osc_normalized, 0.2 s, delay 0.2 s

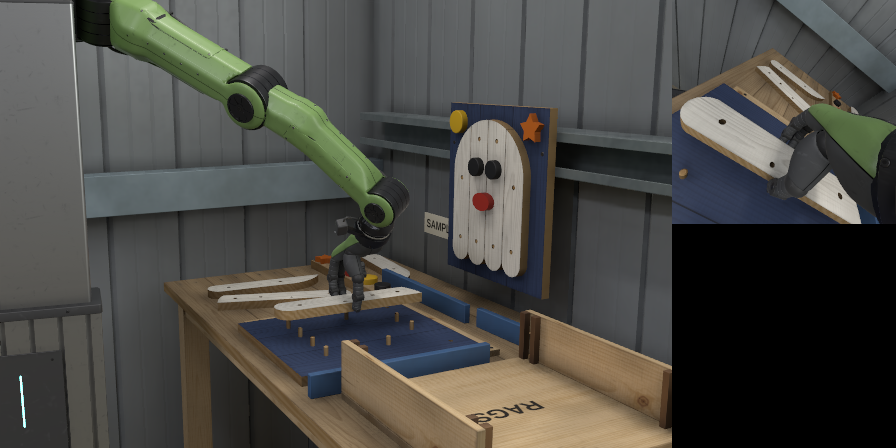R -146 -564 73, 0 1 -100, 99 14 0, 49, tips 15 13 124, 24 77 125, 6 77 125, -10 43 55. Base. Camera -1489 -102 486, 93 -31 -19, -31 -95 0

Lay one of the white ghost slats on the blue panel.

[-0.002, -0.008, -0.108, 0.000, 0.000, 0.000, 0.29, 0.000, 0.000, 0.000, 0.000, 0.000, 0.000, 0.000, 0.000, 0.000, 0.000, 0.000, 0.000, 0.000, 0.000, 0.000]
